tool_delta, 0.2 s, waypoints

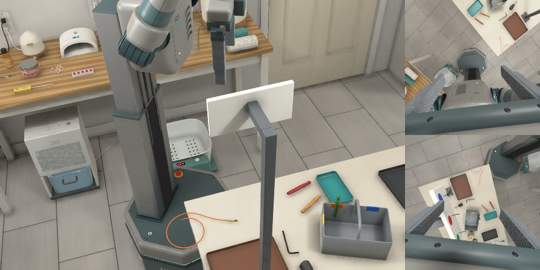R 10 575 884, -1 100 8, 19 -8 98, 128. L 72 467 1336, 0 100 0, -31 0 -95, 128. Camera 1350, -5 67 74, 100 7 0

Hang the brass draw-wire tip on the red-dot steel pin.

R505535496487502480500 L500500500500500500500
